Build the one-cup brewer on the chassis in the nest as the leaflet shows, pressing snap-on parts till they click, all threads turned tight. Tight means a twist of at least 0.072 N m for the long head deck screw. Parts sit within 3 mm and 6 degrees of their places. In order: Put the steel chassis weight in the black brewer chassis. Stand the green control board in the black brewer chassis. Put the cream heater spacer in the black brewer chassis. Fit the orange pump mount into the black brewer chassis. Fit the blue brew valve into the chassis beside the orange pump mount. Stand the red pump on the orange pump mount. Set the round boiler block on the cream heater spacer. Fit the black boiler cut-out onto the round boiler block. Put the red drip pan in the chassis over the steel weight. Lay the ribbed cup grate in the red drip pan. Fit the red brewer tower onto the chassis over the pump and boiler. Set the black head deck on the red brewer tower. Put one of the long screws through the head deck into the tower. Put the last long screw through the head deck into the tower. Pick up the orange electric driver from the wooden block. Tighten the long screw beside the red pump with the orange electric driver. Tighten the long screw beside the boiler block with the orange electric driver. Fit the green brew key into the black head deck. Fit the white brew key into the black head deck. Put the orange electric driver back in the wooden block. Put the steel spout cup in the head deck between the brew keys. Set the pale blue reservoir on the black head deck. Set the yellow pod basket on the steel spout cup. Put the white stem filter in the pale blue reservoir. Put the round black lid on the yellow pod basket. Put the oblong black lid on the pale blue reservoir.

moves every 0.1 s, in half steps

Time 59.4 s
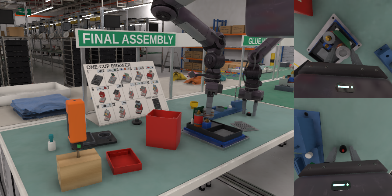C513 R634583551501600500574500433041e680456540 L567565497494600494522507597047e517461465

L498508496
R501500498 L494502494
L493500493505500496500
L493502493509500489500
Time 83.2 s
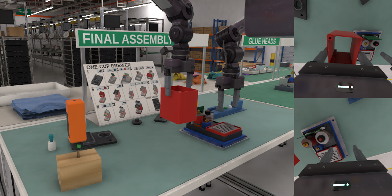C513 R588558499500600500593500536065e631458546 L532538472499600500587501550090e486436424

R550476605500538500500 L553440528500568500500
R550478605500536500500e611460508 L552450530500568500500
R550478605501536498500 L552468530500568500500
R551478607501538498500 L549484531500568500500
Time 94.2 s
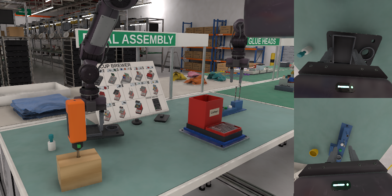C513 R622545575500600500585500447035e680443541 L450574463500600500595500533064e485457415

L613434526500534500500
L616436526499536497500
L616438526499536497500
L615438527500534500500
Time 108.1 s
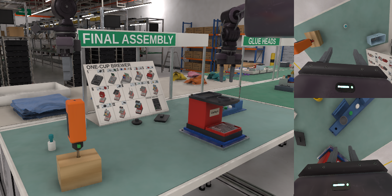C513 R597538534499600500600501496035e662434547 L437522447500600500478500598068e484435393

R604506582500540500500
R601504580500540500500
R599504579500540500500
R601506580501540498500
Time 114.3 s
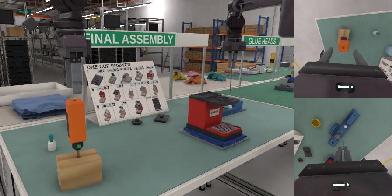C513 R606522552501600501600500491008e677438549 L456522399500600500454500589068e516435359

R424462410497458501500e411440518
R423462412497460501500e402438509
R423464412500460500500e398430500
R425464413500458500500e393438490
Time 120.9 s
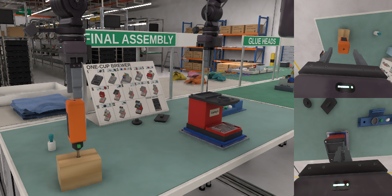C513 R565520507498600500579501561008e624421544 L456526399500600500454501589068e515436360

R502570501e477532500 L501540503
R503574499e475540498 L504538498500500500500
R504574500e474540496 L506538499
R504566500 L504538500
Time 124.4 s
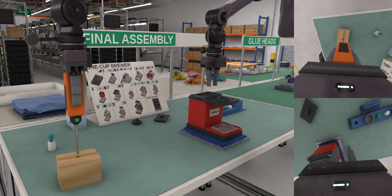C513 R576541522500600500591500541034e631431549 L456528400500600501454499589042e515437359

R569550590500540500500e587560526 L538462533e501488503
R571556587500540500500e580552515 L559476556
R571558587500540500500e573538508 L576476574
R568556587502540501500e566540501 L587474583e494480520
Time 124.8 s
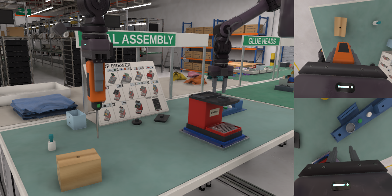C513 R591554542500600500599500511038e651442553 L470523413500600500454500589042e516435358

R568556587502540501500e556536497 L591474585e492474528
R568558587502540501500 L590472587e489472540
R566558584500538500500 L590474587e487470551
R551550562500528500500 L590474587e487470558
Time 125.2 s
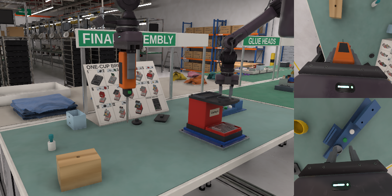C513 R605567560500600500598500481038e661448552 L489518433499600500454500589042e514429364

R522534528 L589474584e490466565
R505518503502502501500 L587474583e492468573
L586472582e497464581
L587472583e503460589
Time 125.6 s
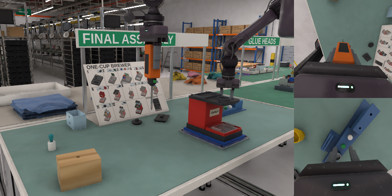C513 R607571562500600500598500479038e662450552 L508512452500600500454500589042e513421379

L589472584e506470591
L589474584e510480594
L587474583e522468596
L587474583e530470599
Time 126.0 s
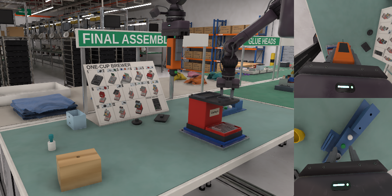C513 R607571562500600500598500479038e662450552 L528507471500600500454500589042e516414399

R501498498 L586472582500500500500e532484596
L586476582e537494596
L586480582e548486594
L566490560e547482572
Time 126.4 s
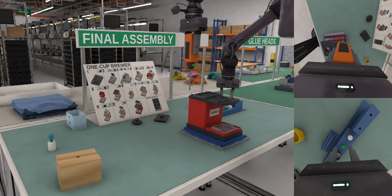C513 R607571563500600500598500479038e662450552 L547503490500600499454500589042e524411420

L531506526e525492535
L506512501
hold
hold
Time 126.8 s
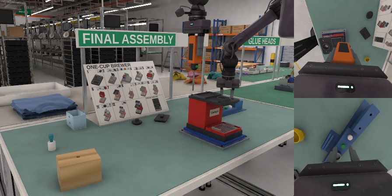C513 R607570562500600500598500479038e662450552 L548505492500600500454500589042e528410424

L499498494
hold
hold
R502498497
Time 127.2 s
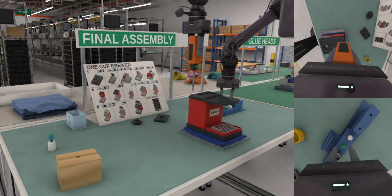C513 R607571563500600500598500479038e662450552 L548505492500600500454500589042e527410424

R500496493 L499498494
hold
hold
hold
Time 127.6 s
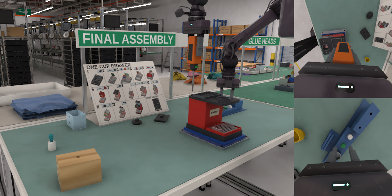C513 R607570562500600500598500479038e662450552 L548505492500600500454500589042e527410424

hold
L499498494501500498500
L495502492
L495504492
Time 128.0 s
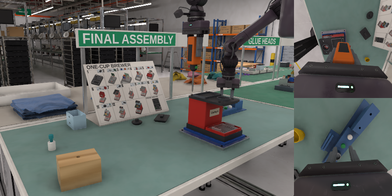C513 R607570562500600500598500479038e662450552 L547506491501600500454500589042e527410423

L499506494
L500506496
L502506497
L502506497
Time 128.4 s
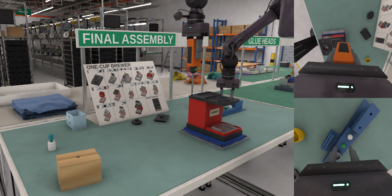C513 R607570562500600500598500479038e662450552 L547508491500600500454500589042e526411424

L499504497
hold
hold
hold
L502506497
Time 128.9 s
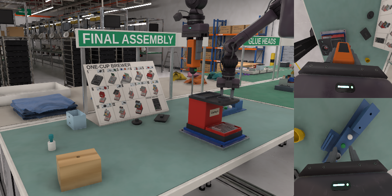C513 R607570562500600500598500479038e662450552 L547508491501600500454500589042e526412424

L502510497
L502512497
L500512496501500498500
hold
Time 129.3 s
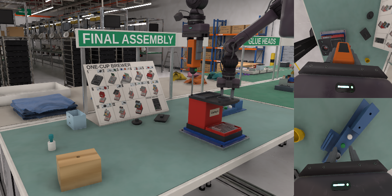C513 R607570562500600500598500479038e661450552 L547508491500600501454499589042e526412424

hold
hold
R501498498
L500512496
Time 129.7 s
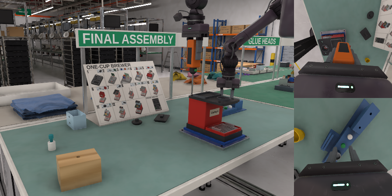C513 R607570562500600500598500479038e661450552 L547509491501600501454500589042e526412424

hold
L502512497
hold
hold
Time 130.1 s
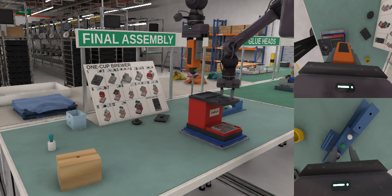C513 R607570562500600500598500479038e662450552 L547509491500600500454500589042e526412424

L500512496
hold
hold
hold
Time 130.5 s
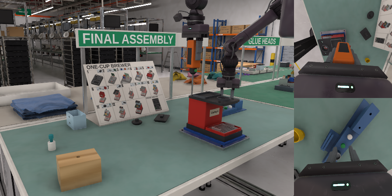C513 R607570562500600500598500479038e662450552 L547509491501600501454500589042e526412424

hold
L502512497
hold
hold
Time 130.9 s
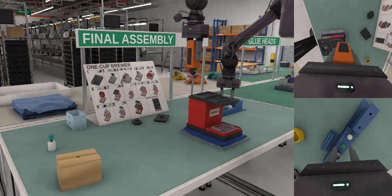C513 R607570562500600500598500479038e662450552 L547509491500600500454500589042e526412424

hold
hold
hold
L500512496
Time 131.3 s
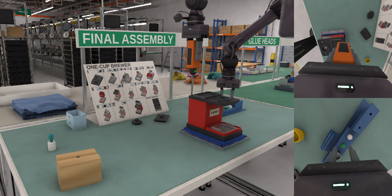C513 R607570562500600500598500479038e662450552 L547509491500600500454500589042e526413424

hold
hold
hold
hold
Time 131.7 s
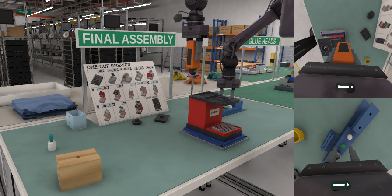C513 R607570562500600500598500479038e662450552 L547509491501600500453500588042e526413424

hold
hold
hold
hold
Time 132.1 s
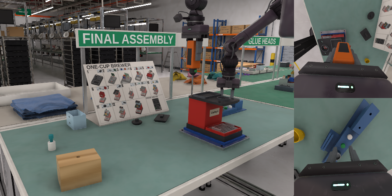C513 R607570562500600500598500479038e662450552 L547509491501600500453500588042e526413424

hold
hold
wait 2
L502506497500496500500
L502500497500488500500
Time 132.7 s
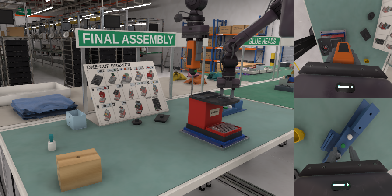C513 R607570562500600500598500479038e662450552 L547509492500600500451500587042e526413424

L500494496
L501488494
L501478494
L503474495
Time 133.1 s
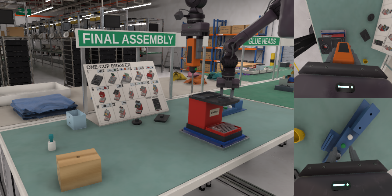C513 R607570562500600500598500479038e662450552 L547507491501600500448500586042e526412423

L502482497
hold
hold
hold
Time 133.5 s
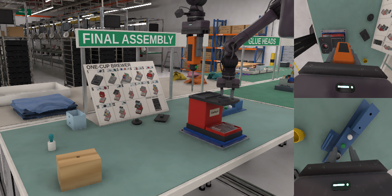C513 R607570562500600500598500479038e662450552 L547506491501600500448500586042e526411423

hold
hold
L501496494
hold
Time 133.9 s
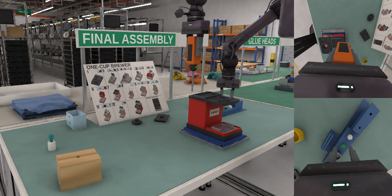C513 R607570562500600500598500479038e662450552 L547505491501600500448500586042e526411423

hold
hold
L511486505
L525476516
L548476532e535490543
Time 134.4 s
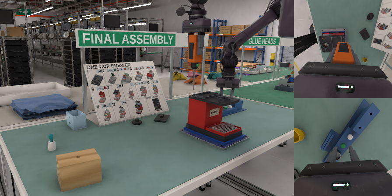C513 R607570562500600500598500479038e662450552 L550503493501600500448500586042e527410425

L567484547499498502500e547496560
L574498551e553506566
L567510547e547514557
L538514526e525516535
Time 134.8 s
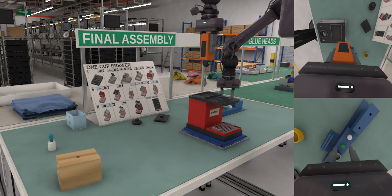C513 R607571562500600500598500479038e662450552 L565503505500600499448500585042e538411438

L510512504e508512514
L497506493e500508504
Le501502503
L500498496
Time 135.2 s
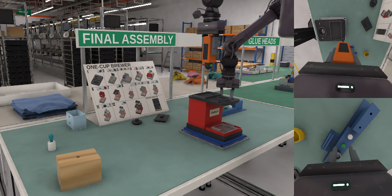C513 R607570562500600500598500479038e662450552 L566505505500600500448500585042e538412439

hold
hold
hold
L500504496
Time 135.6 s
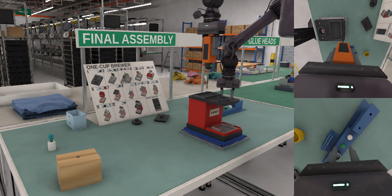C513 R607571562500600500598500479038e662450552 L566505506500600500448500585042e539412439

L499510497503502499500
L499510497
L499506497
L502504497
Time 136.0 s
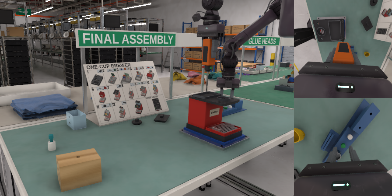C513 R607570562500600500598500479038e662450552 L566508506500600501448500586042e538414440

L502502497
hold
L500500496
hold
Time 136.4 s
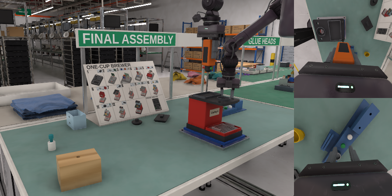C513 R607570562500600500598500479038e662450552 L566508506500600501448500586042e538414440

hold
L502506497
L502512497
hold
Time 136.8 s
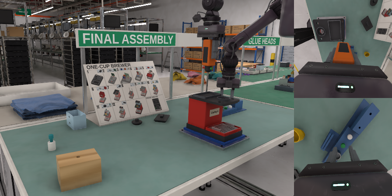C513 R607570562500600500598500479038e661450552 L566508506500600501448499586042e538414440

L500512496
L499514497
hold
hold
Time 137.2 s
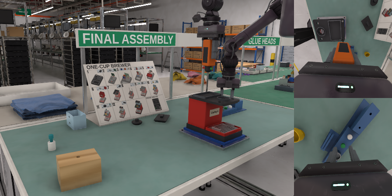C513 R607570562500600500598500479038e661450552 L566508506500600500448500586042e538414440

hold
hold
hold
hold
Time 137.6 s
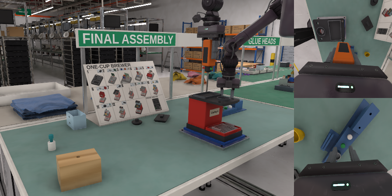C513 R607570562500600500598500479038e661450552 L566509506500600500448500586042e538414440

hold
hold
L500514496
hold
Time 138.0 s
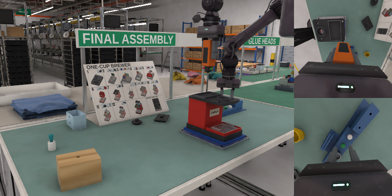C513 R607570562500600500598500479038e661450552 L566509506500600501448500586042e538415440

hold
hold
hold
hold
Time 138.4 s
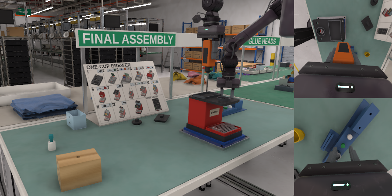C513 R607570562500600500598500479038e661450552 L566509506500600501448500586042e538415440

hold
hold
hold
L500512496
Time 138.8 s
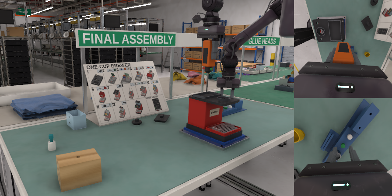C513 R607570562500600500598500479038e661450552 L566509506500600501448500586042e538415440

hold
L500512496
hold
hold
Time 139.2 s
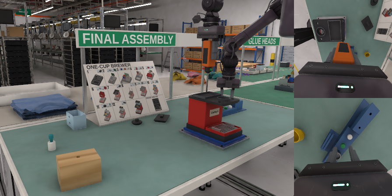C513 R607570562500600500598500479038e661450552 L566509506500600501448499586042e538415440

L502512497
hold
hold
hold
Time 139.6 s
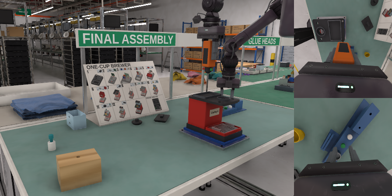C513 R607570562500600500598500479038e661450552 L566509506500600501448500585042e538415440

hold
hold
hold
hold
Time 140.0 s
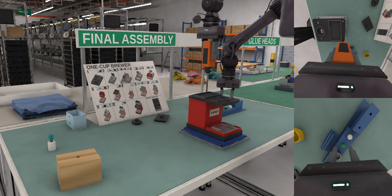C513 R607570562500600500598500479038e661450552 L566509506500600500447500585042e538415440

L500510496
hold
hold
R499522497 L500506496500496500500
R499544497 L500500496500488500500
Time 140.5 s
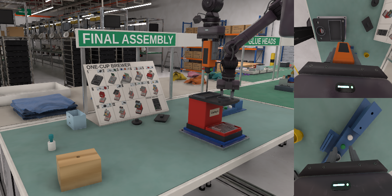C513 R607574562500600500598500479038e660451552 L566509506500600501445500583042e538415440

R499538497 L499494497
R499520497500500500500 L499486497
R500506496 L500476496
L503474495502498501500
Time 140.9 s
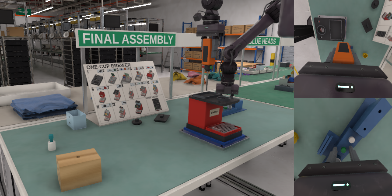C513 R607579562500600500598500479038e658454552 L566507506500600500443500582042e538414440

L503482495
hold
hold
L499498497
